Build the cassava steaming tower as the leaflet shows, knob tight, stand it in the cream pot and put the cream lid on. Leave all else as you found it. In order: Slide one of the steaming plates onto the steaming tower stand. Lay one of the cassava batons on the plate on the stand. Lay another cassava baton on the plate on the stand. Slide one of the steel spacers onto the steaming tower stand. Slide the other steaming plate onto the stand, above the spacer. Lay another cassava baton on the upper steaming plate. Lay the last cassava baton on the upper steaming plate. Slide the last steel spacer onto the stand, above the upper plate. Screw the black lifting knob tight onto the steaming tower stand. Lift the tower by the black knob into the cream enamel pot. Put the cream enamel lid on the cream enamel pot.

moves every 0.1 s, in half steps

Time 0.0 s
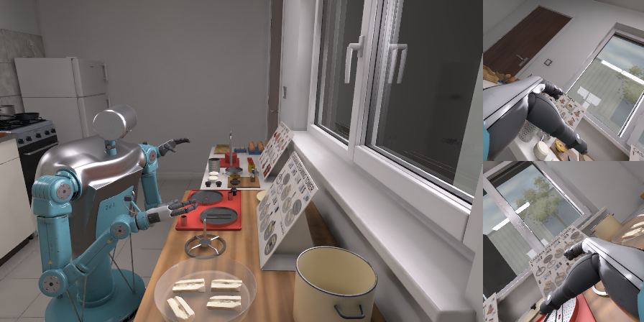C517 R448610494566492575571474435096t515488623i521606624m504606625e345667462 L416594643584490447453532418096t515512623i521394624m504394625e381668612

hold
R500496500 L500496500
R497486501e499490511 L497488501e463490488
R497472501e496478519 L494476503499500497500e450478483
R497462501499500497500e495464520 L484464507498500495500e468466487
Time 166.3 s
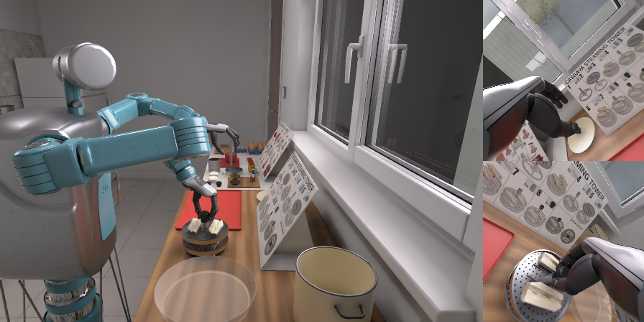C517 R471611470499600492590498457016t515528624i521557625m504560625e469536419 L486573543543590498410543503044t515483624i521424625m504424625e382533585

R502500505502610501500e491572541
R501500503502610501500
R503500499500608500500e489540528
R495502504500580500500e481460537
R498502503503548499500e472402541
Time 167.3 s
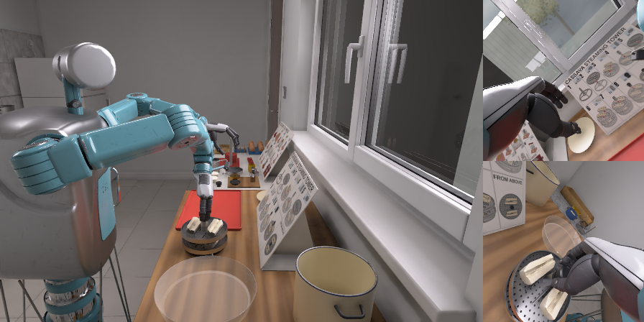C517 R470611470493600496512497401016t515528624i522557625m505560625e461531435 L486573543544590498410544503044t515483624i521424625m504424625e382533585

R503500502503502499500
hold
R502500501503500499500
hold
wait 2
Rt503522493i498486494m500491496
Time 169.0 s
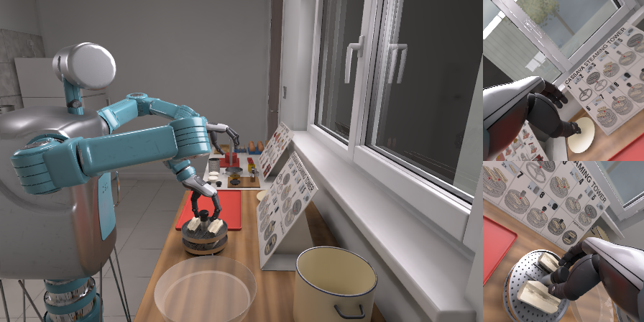C517 R471611470500600493598498479044t515514624i521573626m505574625e469535417 L486573543544590498410544503044t515483624i521424625m504424625e382533585

R497500498500390500500t500504501e512468417
R497500498499390502500
R498500499499388502500e504478399
R499500497502388501500e497478400
R499500497502392501500
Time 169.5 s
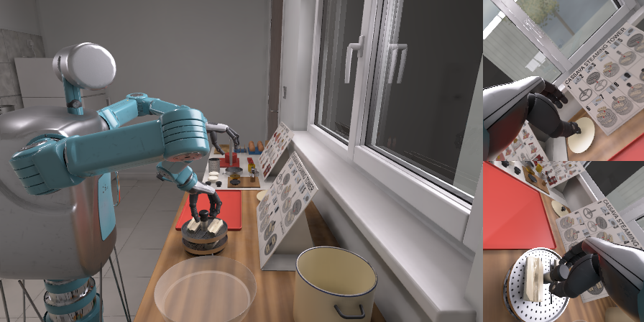C517 R470611470506600495576499565041t515518625i521574625m504575625e471528393 L486573543544590498410544503044t515483624i521424625m504424625e382533585

R499500497501402503500e487462454
R501500498501414503500
R503498499502428501500e474424534
R504498500502454501500
R504498500500476500500
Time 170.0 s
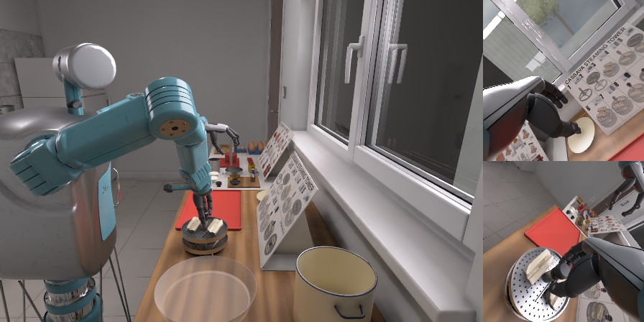C517 R470611470507600501504499600041t515518625i521574625m504575625e466514393 L486573543544590498410544503044t515483624i521424625m504424625e382534585

R502500501500484500500
R500500500500486500500
R501498503502486501500
R501498503502486501500e496492511
R501500498500484500500e502502501
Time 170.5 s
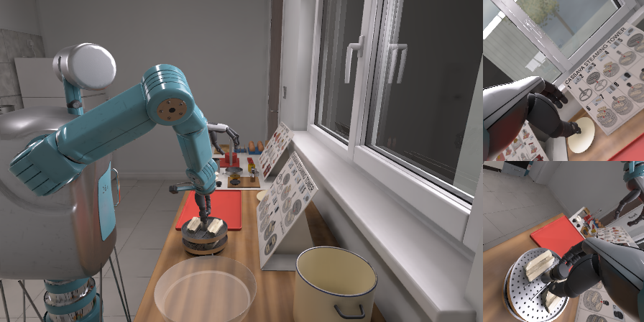C517 R470610470507600503490498599041t515518625i521574625m504575625e463509399 L486573543544590498410544503044t515483624i521424625m504424625e382533585

R500502496497484501500
R501502498497486501500e504506498
R500500500500486500500
R501500498500486500500
R501500498500484500500
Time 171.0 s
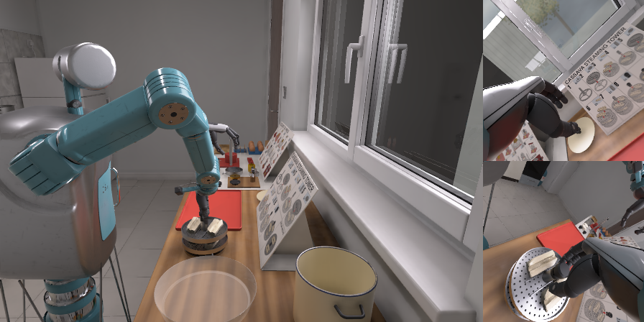C517 R470611470506600503476498597041t515518625i521574625m504575625e465511398 L486573543543590498410544503044t515483624i521424625m504424625e382533585

R500500500500484500500
R500500500500484500500
R500500500500460500500
R499500502500422500500
R500500500502398501500e529568514
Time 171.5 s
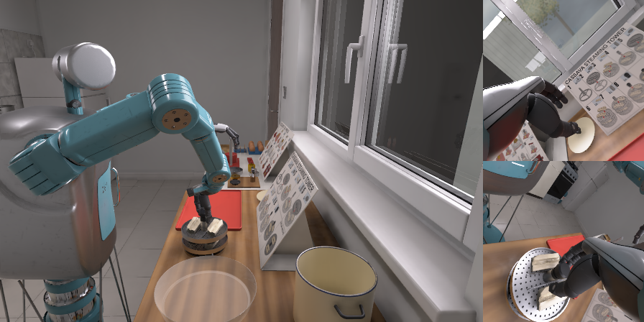C517 R470611470505600505444498583041t515518625i521574625m504575625e466514400 L486573543544590498410544503044t515483624i521424625m504424625e382533585

R503500499500390500500e532592513
R506502494498392499500e526600526
R504502498498396499500e515594546
R503502499500416500500e505568549
R502500501500442500500
